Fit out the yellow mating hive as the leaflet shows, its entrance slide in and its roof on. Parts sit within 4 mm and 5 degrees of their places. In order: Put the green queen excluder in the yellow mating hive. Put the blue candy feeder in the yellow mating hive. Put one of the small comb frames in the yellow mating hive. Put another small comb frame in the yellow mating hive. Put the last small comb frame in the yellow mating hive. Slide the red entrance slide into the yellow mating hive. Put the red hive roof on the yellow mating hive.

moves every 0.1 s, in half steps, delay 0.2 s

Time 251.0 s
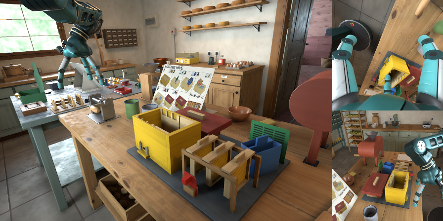C521 R420534425500600500579500561148t500416653i573542653m427542653e433469370

hold
B500500495
B500500483
B500500465
R504500499 B500500449
B500500436
R506498498 B500500430
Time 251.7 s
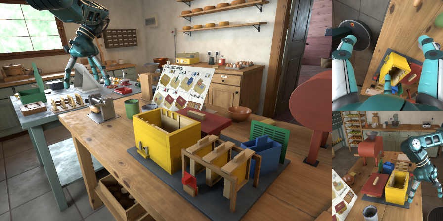C521 R433534424500600500584500554148t500416653i573542653m427542653e440469368

B500500427
R502500499 B500500431
B500500439
R498500501 B500500452
B500500467
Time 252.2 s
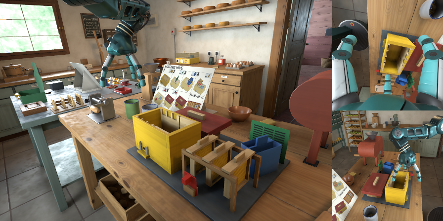C521 R469534414500600500595500532148t500416653i573542653m427542653e463469359

R497500502 B501500484
R494500502 B506500496
B518500502
B533500502
B546500501
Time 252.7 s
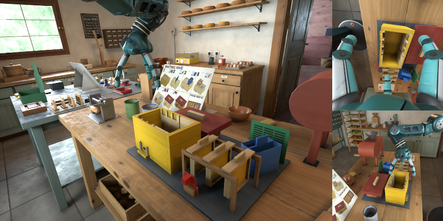C521 R478533412500600500596500527148t500416653i573542653m427542653e470468357

B556500500
B563500499
B565500499
B563500500
B557500500
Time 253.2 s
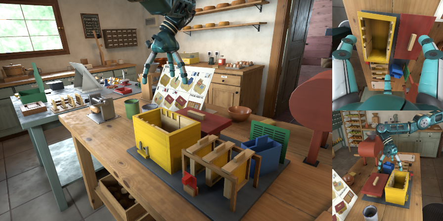C521 R507534420500600500596500526148t500416653i573542653m427542653e497468364

B547500500
B535500500
B522500500
hold
hold
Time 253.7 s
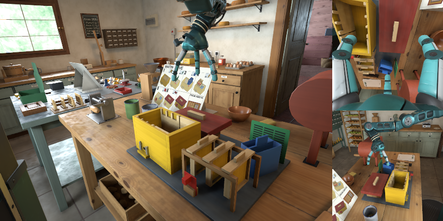C521 R529534426499600500596501526148t500416653i573542653m427542653e519468370

hold
hold
hold
hold
R526520501506492495500t500504500i496498500m504498500
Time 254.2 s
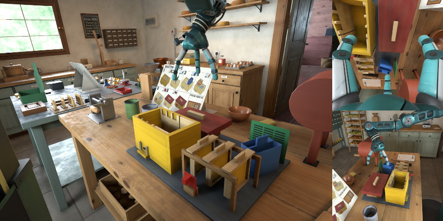C521 R528533425500600500596500527148t500416653i573542653m427542653e519468370

R544538502515484489500t500510500i492495500m508495500
R562554499521476485500t500512500i490494500m510494500
R572560500525468479500t500510500i491495500m509495500
R578564495523460478500t500507500i491495500m509495500
R577562493521454477500t500505500i491495500m509495500
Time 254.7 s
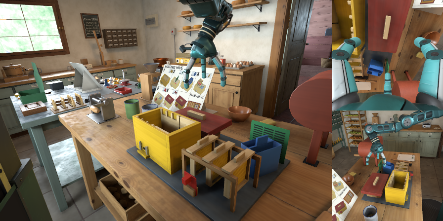C521 R540543426509599514590486541127t500428653i562536653m438536653e522474367

R569556489518448477500t500505500i491495500m509495500
R559552486515442477500t500506500i491495500m509495500
R549546482512436476500t500507500i490494500m510494500
R540538480508432477500t500508500i490494500m510494500
R529532479502430479500t500508500i490494500m510494500
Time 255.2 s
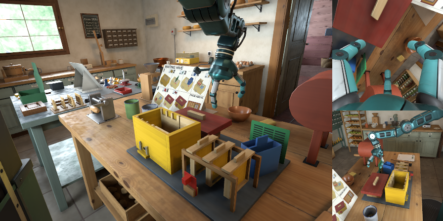C521 R557557423516592535557463573101t500437653i549528653m451528653e525484361

R521524477496430481500t500508500i490494500m510494500
R508518477491430482500t500508500i490494500m510494500
R501508477488430484500t500508500i489494500m511494500
R493498478484430485500t500510500i489494500m511494500
R490490480482430486500t500512500i489494500m511494500
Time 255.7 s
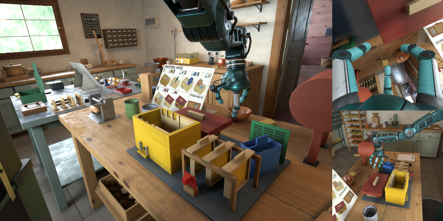C521 R561563418506592539497461592070t500450653i534520653m466520653e523493356

R489480481481430487500t500512500i489494500m511494500
R492472479479432488500t500513500i495497500m505497500
R504470475479432488500t500513499i495497499m505497499
R523474471479432488500t500510499i498499499m502499499
R554488458479436488500t500507497i487493495m513493495
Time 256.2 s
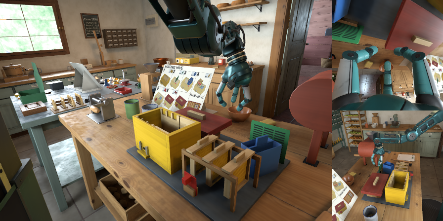C521 R560558412497597524440480577039t500469653i522513653m478513653e518498354

R579506445480442490500t500501500i499499500m501499500
R590520437481452491500t500502500i497498499m503498499
R587526436482460493500t500513496i487492493m513492493
R573526441486470495500t500500501i503502501m497502501
R556522451491478494500t500500501i501501501m499501501
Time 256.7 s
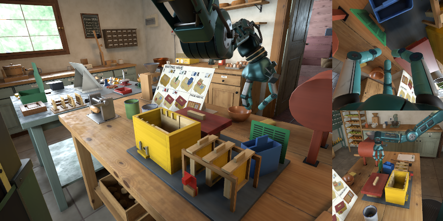C521 R578560397498600505409496542020t500477651i514508650m486508650e524500349

R532514472495488496500t500495503i510506505m490506505
hold
hold
R500500500
R500502500
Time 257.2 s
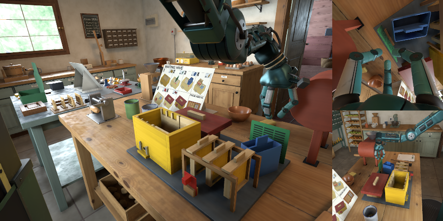C521 R586563391499600500405499532028t500477652i519511653m481511653e527501346

R500516500
R498532501
R498538501
R498536501
R500532500
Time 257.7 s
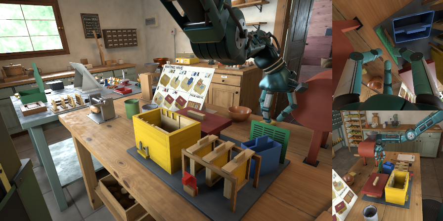C521 R586568391499600500405499532029t500477653i519511653m481511653e528500346

R500530500
R500518500
hold
hold
R500500500t500503500i497498500m503498500
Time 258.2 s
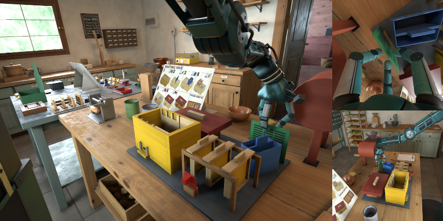C521 R585574391500600500405500532029t500477653i519511653m481511653e529498347

Rt500505500i495497500m505497500
Rt500505500
Rt500505500i495497500m505497500
Rt500505500i495497500m505497500
Rt500505500i495497500m505497500
Rt500505500i495497500m505497500
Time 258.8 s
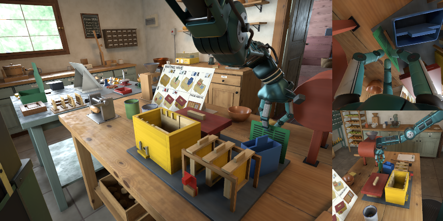C521 R586574391500600500405500532015t500484653i513508653m487508653e529498347

Rt500505500i495497500m505497500
Rt500505500i497498499m505497499
Rt500501500i499499499m506496499
Rt500504497i492495495m507496495
Rt500508495i485492491m511494492
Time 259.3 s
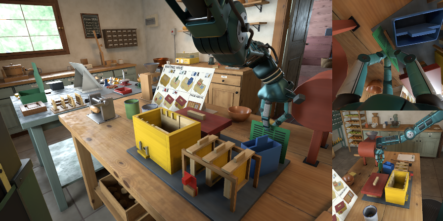C521 R585574391500600500405500532005t500490653i510506654m492505654e529498347

Rt500511494i482490489m515491489
hold
Rm514492491
hold
hold
R500472500
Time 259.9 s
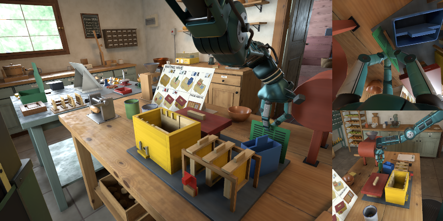C521 R585574391499600500405500532001t500492651i509505653m494504652e529498347

R500444500
R500420500
R500412500
R500408500
R499410498
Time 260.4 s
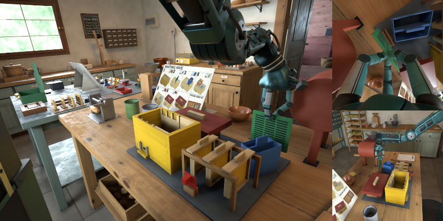C521 R586559391500600500405500532000t500492651i509505653m494504652e527501345

R497408500
R490410500
R468416504500498500500
R448430506500494500500
R432454508497482500500
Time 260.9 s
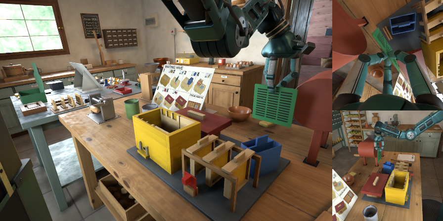C521 R583536391500600501405500532000t500492651i509505653m494504652e527499347

R429476508497470500500
R426492507498462501500
R426498507498460501500
R424502508498460501500
R424500508498462501500
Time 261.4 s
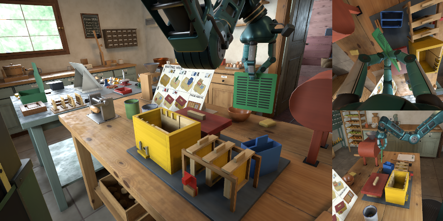C521 R565530393501600500400501507000t500492651i509505653m494504652e517506346

R424500508498462501500
R424500508498462501500
R424500508498460501500
R424500508500460500500
R424500508500462500500
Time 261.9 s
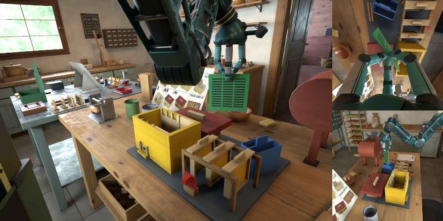C521 R545530396501600499404501473000t500492651i509505653m494504652e507513344

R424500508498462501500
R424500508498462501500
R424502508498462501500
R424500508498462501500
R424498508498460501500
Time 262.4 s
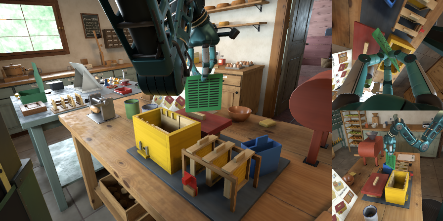C521 R526530398502600498419501442000t500492651i509505653m494504652e498517341

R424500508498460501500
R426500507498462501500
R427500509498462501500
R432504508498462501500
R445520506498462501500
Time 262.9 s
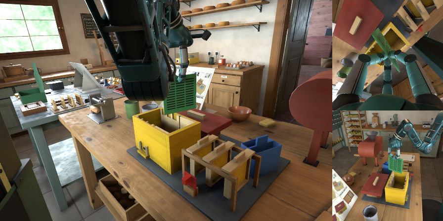C521 R507530400503600497443499418000t500493651i509505653m494503651e490519340

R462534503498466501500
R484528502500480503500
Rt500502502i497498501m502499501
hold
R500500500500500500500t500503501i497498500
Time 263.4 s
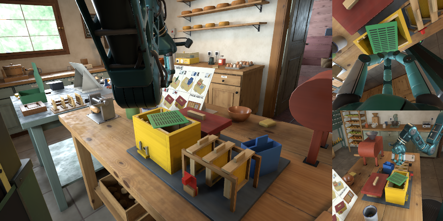C521 R498535401502600497464498407000t500492652i507504652m494503652e488521337

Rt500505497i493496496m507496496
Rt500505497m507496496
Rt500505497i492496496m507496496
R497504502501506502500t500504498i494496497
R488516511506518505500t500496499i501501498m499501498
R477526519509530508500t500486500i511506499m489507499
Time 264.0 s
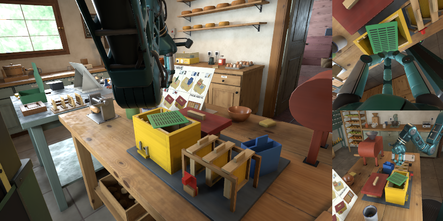C521 R498535401502600497463498407000t500492653i507504654m493504653e487521337

R472530523510536510500t500482500i516509499m484509500
R471532524508536511500m485508500
R472532523509536513500
R472532523509536513500m496502500
R472532523508536514500
